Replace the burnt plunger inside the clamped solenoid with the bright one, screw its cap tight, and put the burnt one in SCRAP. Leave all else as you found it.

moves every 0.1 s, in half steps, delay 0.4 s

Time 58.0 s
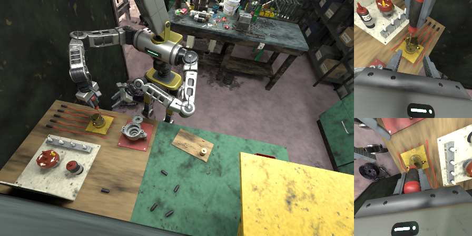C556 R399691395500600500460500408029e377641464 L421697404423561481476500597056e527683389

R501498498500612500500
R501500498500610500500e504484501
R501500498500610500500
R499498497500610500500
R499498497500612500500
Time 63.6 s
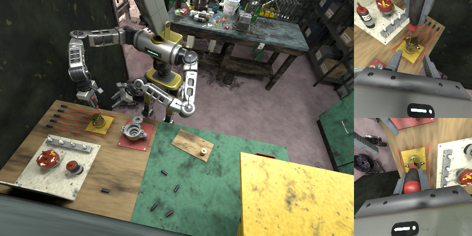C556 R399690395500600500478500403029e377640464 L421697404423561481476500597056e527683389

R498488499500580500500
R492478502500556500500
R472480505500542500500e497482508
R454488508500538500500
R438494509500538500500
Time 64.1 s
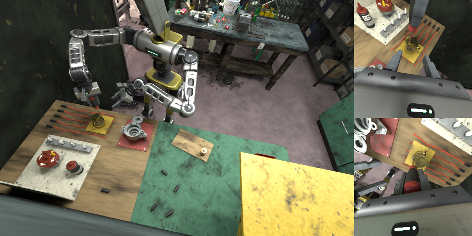C556 R400690395500600500408500461029e378638464 L421697404423561481476500597056e528683389

R432500512500540500500
R437508511500540500500
R451514508502538501500
R473516504502536501500
R493518500499534502500
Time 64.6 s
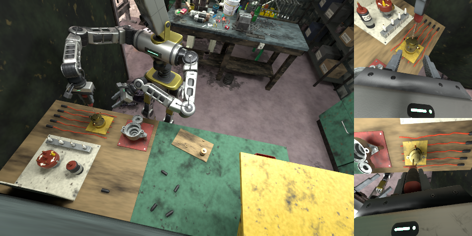C556 R391686396501600500400501503029e376636467 L421697404423561481476500597056e528683389

R500512500499522502500
R500506500
hold
hold
hold
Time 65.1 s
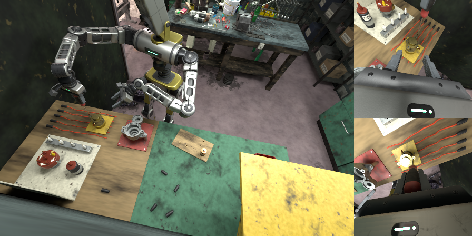C556 R381690398500600500407500537029e374637470 L421697404423561481476500597056e528683389

R500504500
R500510500
R499516502
R501516503500494500500
R502510501500458500500
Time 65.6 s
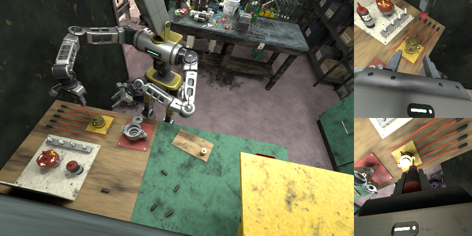C556 R381690398500600500409500541029e373638470 L421697404423561481476500597056e528683389

R500506500500420500500
R499506502501400498500
R499504502501396498500
R499504502500396500500
R499504502500396500500
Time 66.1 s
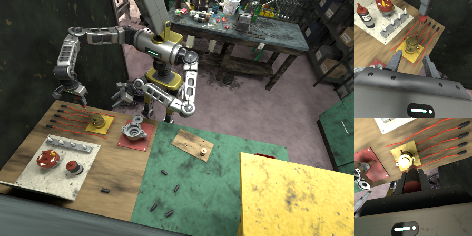C556 R381693398499600500402499522029e373639470 L421696404423561480476500597056e527683389

R497504501500394500500e498502503
R497504501501394498500
R496504499500396500500
R497504501500396500500
R497504501500396500500
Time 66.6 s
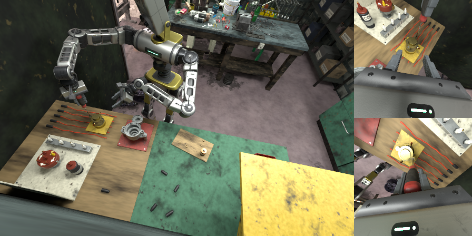C556 R381693399500600500425500434029e372641470 L421697404423561480476500597056e528683389

R497504498500396500500
R497504498500396500500
R497504498499396502500
R498504499499394502500
R498504496500394500500e502498501
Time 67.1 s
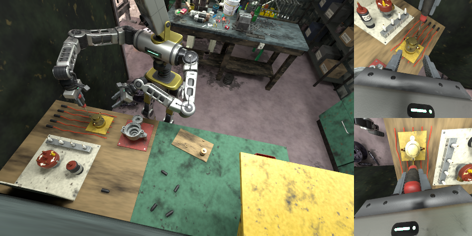C556 R380693399500600500509500400029e372642470 L421697404423561480476500597056e528683389

R498504496500396500500
R499502497499404502500
R499498497497438501500
R498492499498482499500
R498490499498540499500
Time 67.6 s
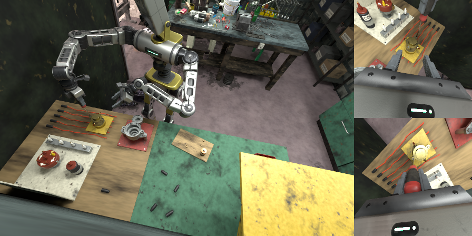C556 R380693398500600501586500450029e372643470 L421697404423561480476500597056e528683389

R500494500499586502500
R501498503500606500500
R501500503500610500500
R501500503500610500500
R502500501500610500500
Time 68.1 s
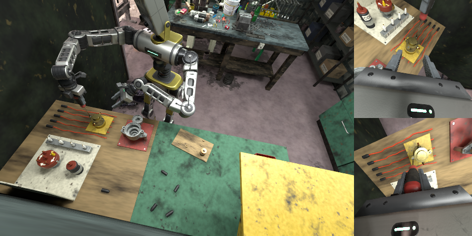C556 R380692398500600500593500463029e372643470 L421697404423561481476500597056e528683389

R502498501500610500500e502488501
R502498501500612500500
R502500501500612500500
R503500499500610500500
R503500499500610500500
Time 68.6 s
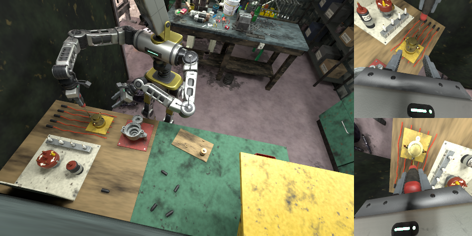C556 R380692399500600500519500402029e372642470 L421697404423561481476500597056e527683389

R503498499500610500500
R503500499500610500500
R501500498500612500500
R501500498500612500500e503490499
R501498498500610500500
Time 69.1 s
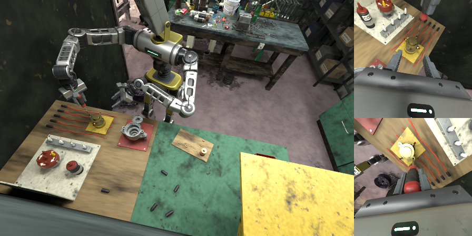C556 R380692399500600500427500432029e373640470 L421697404423561481476500597056e527683389

R501498498500610500500
R501500498500610500500
R498500499500610500500
R498500499500612500500e504488498
R498500499500612500500
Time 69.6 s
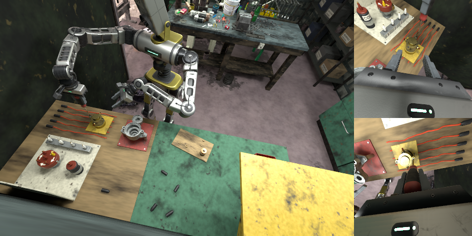C556 R381692398500600500403500525029e373639470 L421697404423561481476500597056e527683389

R499498497500610500500
R498500499500610500500
R498500499500604500500
R500506500500566500500
R500510500500526500500
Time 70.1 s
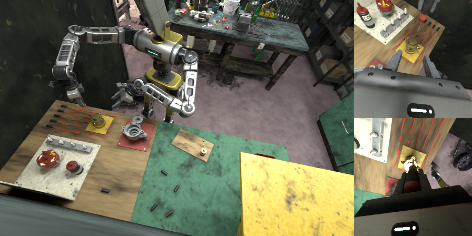C556 R380692398500600500470500596029e374637470 L421697404423561481476500597056e528683389

R500510500
hold
hold
R500502500
R499494502
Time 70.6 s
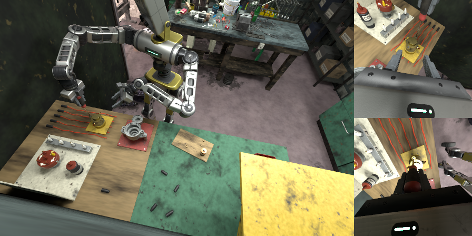C556 R380692398500600500530500595029e374636470 L421696404423561480476500597056e528683389

hold
R499494502
hold
hold
hold
R499500502
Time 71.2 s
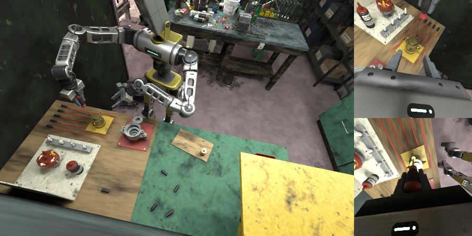C556 R380692398500600500530500596029e374636470 L421697404423561480476500597056e528683389

R499502504
R501508503
R500514500500492500500
R500512500500454500500
R502504501500414500500
R502504501500394500500
R502504501502388501500e500504500
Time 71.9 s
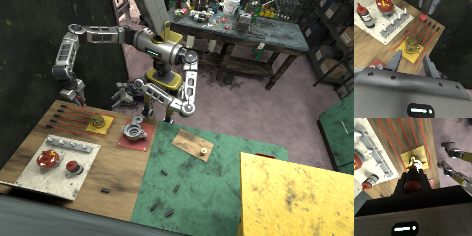C556 R380693398500600500529500596029e374636470 L421697404423561481476500597056e528683389

R502504501500388500500
R501504503500388500500
R499504502500388500500
R499504502502388501500
R499504502502388501500
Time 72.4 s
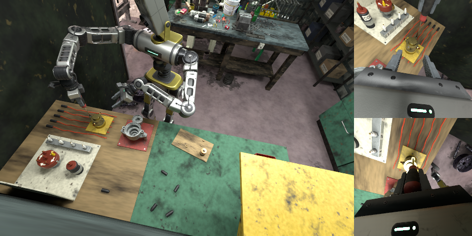C556 R380693398500600500450500587029e373637470 L421697404423561481476500597056e528683389

R499504502502388501500
R498504503500388500500
R498504503500388500500e497504501
R499504502502388501500
R499504502502390501500
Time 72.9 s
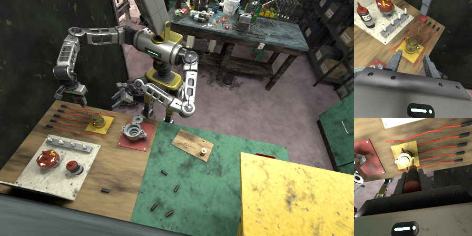C556 R381693398500600500400500504029e373640470 L421697404423561480476500597056e528683389

R497504501502390501500
R497504501502388501500
R497504501502388501500
R497504501502390501500
R497504501500390500500e499502502
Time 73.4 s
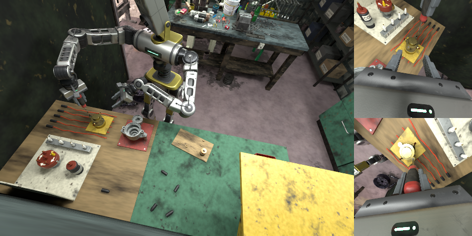C556 R380693399500600499443499418029e372641471 L421697404423561481476500597056e528683389

R497504501500388500500
R497504501502388501500
R498504499502388501500
R498504499502388501500
R500504500500396500500
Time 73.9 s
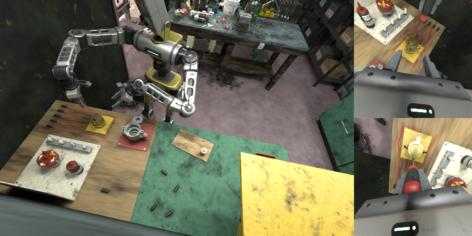C556 R380693399500600499540499408029e372642471 L421697404423561481476500597056e528683389

R500498500500434500500
R500492500500482500500
R500492500502540501500
R502494501502586501500e503488499
R501498503500606500500
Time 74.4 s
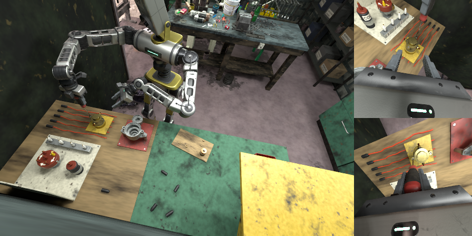C556 R380693399500600500598500480029e372644470 L421697404423561480476500597056e528683389

R499498502500610500500
R500500500500610500500
R503500499500610500500
R502500501500610500500
R501500503500612500500e501490503
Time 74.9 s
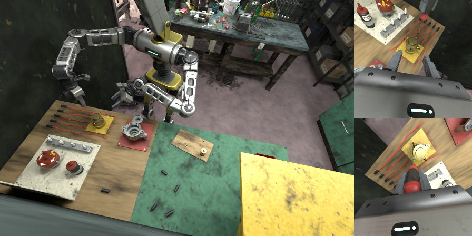C556 R380692399500600500572500430029e372642470 L421697404423561481476500597056e528682389

R500500500500612500500
R501498498500610500500
R503498499500610500500
R502500501500612500500
R500500500500612500500
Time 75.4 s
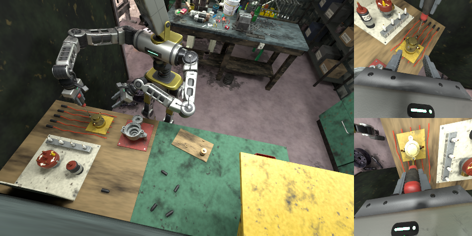C556 R380692399500600500479500402029e372641470 L421697404423561480475500597056e528683389

R499500497500610500500
R501500498500610500500e503488499
R500500500500610500500
R500498500500610500500
R500500500502612501500
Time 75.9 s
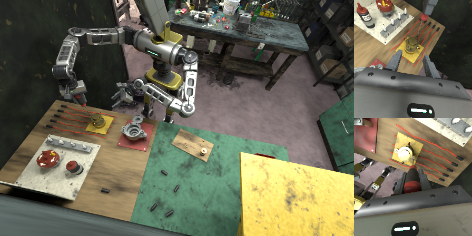C556 R380692399501600500406501466029e373640471 L421697404423561480476500597056e527683389

R501498498502612501500
R499498497500610500500
R498498499500610500500
R498500499500610500500
R500500500500610500500e504486498
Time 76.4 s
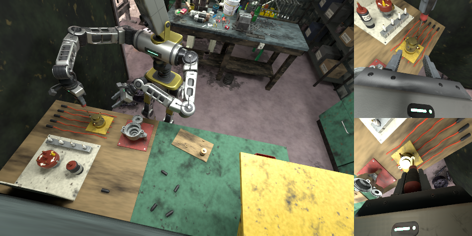C556 R380692399500600500421500562029e373638470 L421697404423561481476500597056e527683389

R500502500500604500500
R500506500500566500500
R500510500500526500500
R500510500
hold
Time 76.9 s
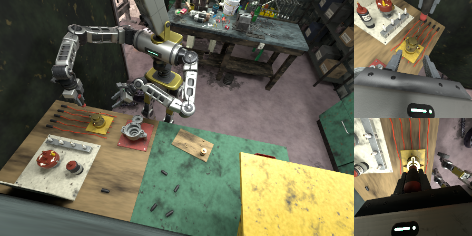C556 R380692398500600500510500600029e374636470 L421697404423561481476500597056e527683389

hold
R500504500500454500500
R500504500500408500500
R502504501500388500500
R502504501500388500500
R501504503500388500500
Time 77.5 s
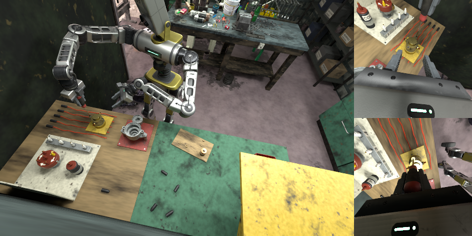C556 R380693398500600500530500595029e374635470 L421697404423561480476500597056e528683389

R499504502500388500500
R499504502500386500500
R499504502502386501500e500502500
R499504502502388501500
R499504502502388501500
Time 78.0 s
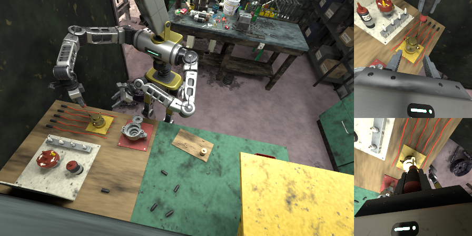C556 R380693398500600499443500582029e373638470 L421697404423561480476500597056e528683389

R498504503500388500500
R498504503501388498500
R498504503502388501500
R499504502502386501500
R497504501502386501500
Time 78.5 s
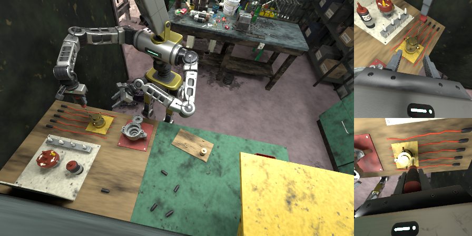C556 R381693398500600500400500495029e373639470 L421697404423561480475500597056e528683389

R496504502503388499500
R496504502500388500500e498502499
R497504501500388500500
R497504501502388501500
R497504501502388501500
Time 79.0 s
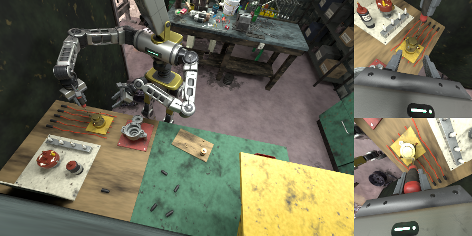C556 R380693399500600499452499412029e372641471 L421697404423561480476500597056e528683389

R497504501502388501500
R497504501500388500500
R498504499502388501500
R498502499502394501500
R500498500502432501500
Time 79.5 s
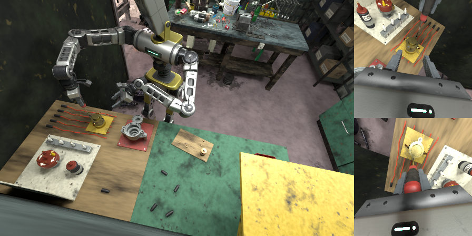C556 R380693399500600500548499413029e372642471 L421697404423561481476500597056e528683389

R499492502500480500500
R499490502500540500500e501488503
R499494502500586500500e502484501
R502498501500606500500
R502500501500610500500
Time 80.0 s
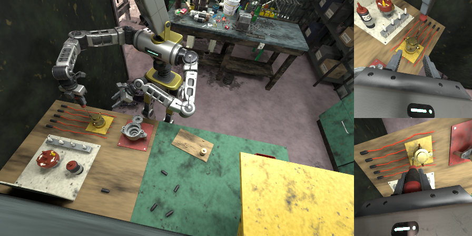C556 R380693398500600500598500482029e372644470 L421697404423561481476500597056e528683389

R502500501500610500500
R502500501500610500500
R500498500500610500500
R500498500500612500500
R500498500500612500500
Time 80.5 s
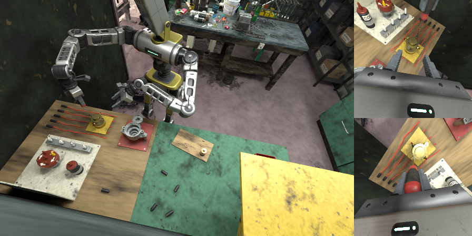C556 R380692399500600500564500423029e372642471 L421697404423561480475500597056e528683389

R503500499500610500500
R503500499500610500500
R501500498500610500500e503488499
R500500500500612500500
R500500500500612500500
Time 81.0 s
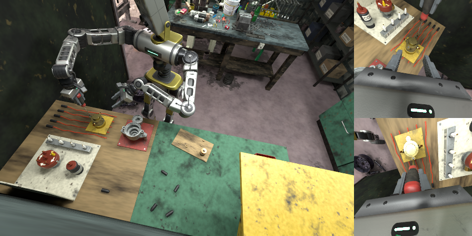C556 R380692399500600500469500405029e372641471 L421697404423561480476500597056e527683389

R500500500500610500500
R501498498500610500500
R501498498500610500500
R501500498500610500500
R498500499500612500500e503488502
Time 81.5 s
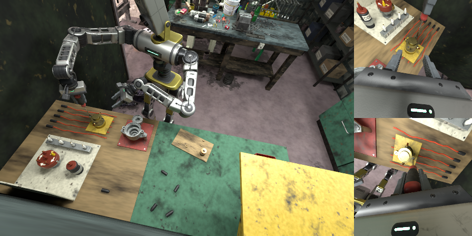C556 R380692399500600500403500476029e373639471 L421697404423561481476500597056e528682389

R498500499500612500500
R500498500500610500500
R500500500500610500500
R500500500500610500500
R498500499500604500500
